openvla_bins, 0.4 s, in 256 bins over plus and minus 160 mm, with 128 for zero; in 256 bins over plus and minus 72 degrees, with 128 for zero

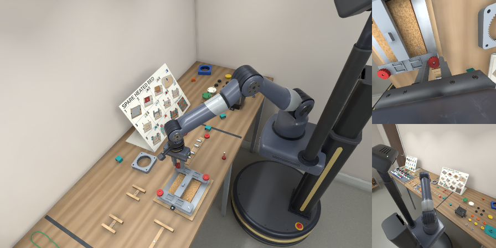R -34 186 1067, 5 72 69, -89 -28 36, 28. Base. Camera 1753, -6 -72 -70

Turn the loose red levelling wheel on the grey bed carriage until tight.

128 128 128 130 159 158 0 128 128 128
